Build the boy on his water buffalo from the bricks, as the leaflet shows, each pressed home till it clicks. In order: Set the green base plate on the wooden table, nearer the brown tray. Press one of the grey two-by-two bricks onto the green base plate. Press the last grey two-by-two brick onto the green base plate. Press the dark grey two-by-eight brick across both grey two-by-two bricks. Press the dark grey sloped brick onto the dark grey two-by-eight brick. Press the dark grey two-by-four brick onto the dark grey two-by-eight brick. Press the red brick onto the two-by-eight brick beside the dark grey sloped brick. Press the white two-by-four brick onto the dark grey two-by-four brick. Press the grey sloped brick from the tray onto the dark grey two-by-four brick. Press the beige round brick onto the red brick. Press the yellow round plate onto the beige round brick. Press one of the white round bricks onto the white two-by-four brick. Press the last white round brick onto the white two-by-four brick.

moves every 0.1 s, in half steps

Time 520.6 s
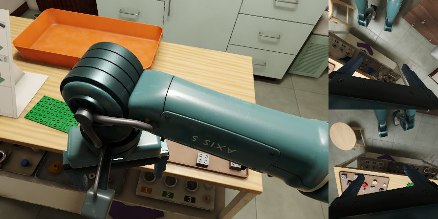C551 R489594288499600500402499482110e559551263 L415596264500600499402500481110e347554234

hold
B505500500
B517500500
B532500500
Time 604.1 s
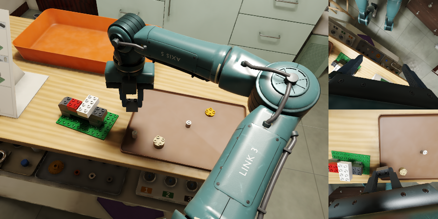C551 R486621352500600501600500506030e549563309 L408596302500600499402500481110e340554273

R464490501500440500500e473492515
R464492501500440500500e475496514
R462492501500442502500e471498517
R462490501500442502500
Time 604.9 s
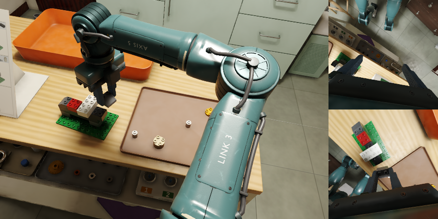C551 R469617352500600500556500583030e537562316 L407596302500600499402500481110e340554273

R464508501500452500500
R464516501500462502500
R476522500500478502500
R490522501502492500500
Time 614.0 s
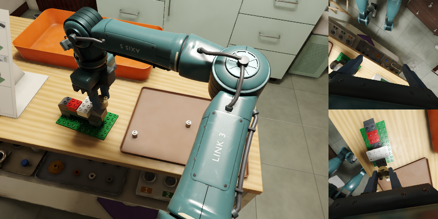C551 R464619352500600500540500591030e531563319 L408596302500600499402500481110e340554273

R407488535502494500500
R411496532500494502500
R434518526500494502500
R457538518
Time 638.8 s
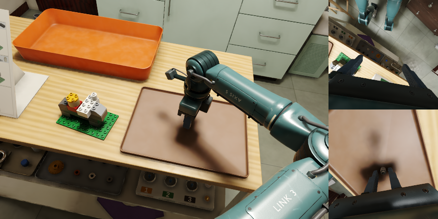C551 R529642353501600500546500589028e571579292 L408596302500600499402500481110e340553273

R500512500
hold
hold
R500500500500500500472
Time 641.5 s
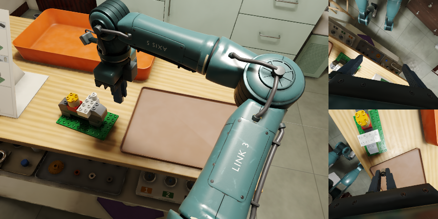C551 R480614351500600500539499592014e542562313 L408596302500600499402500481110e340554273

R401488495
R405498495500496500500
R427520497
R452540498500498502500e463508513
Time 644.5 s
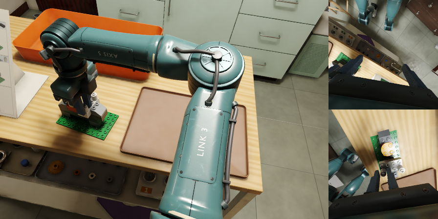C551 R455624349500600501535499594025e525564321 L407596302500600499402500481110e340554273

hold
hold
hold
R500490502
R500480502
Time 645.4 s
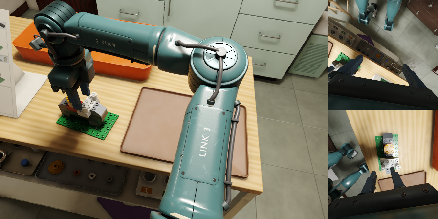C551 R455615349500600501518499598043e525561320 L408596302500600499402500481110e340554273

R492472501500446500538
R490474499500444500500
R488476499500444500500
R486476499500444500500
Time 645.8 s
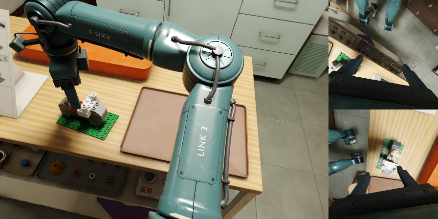C551 R453609348500600501475499597076e523561320 L408596302500600499402500481110e340554273

R484478501500442500500e482494502
R482480502500442498500e480492500
R482480500500446498500e478494502
R480482500498448500500e480498502
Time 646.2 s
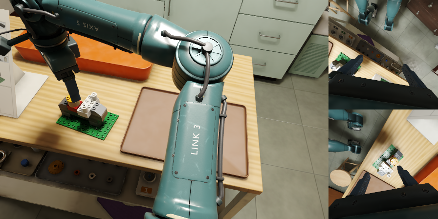C551 R449604349500600500437500578076e519559321 L407596302500600499402500481110e340554273

R482486500498454500500
R486490499500464500500
R490494499500476500500
R494498501500486500500
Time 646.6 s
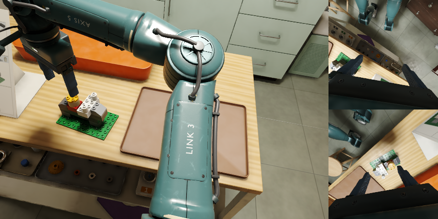C551 R446602348500600500420500560076e515559321 L408596302500600499402500481110e340554273

R496498500500494500500
hold
R500500500
hold
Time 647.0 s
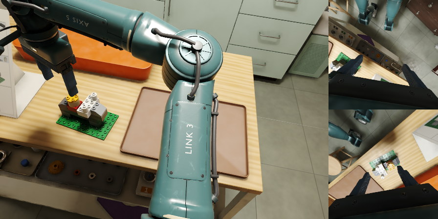C551 R446602348500600500419500559076e515559321 L408596302500600499402500481110e340554273

hold
hold
hold
hold
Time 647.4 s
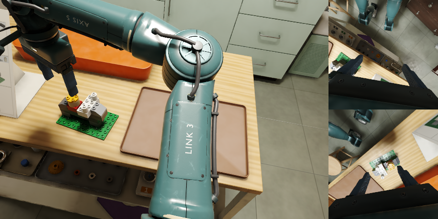C551 R446602348500600500419500559076e515559321 L408596302500600499402500481110e340554273

done
